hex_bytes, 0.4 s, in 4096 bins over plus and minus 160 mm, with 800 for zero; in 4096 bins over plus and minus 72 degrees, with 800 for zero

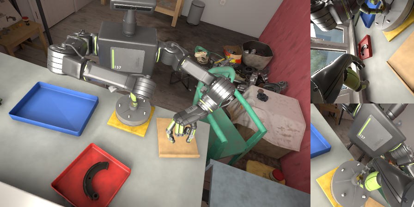R 10 620 524, 0 100 1, -10 -1 100, 5, tips 12 33 124, 16 60 125, 6 45 64, -10 43 56, -22 41 51. L 186 560 322, 2 84 -54, 100 0 3, 42, tips 15 -18 125, 24 -75 125, 7 -76 125, -10 -40 66, -22 -39 60. Base. Camera 733, 13 76 64, 99 -16 0

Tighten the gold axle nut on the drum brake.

7F87FA7FF8037FB90CFFF8008008007FB80080C8008007F18008008008008008008027FB7FB800800800904800800800800800800800800800800800800800800800800800800
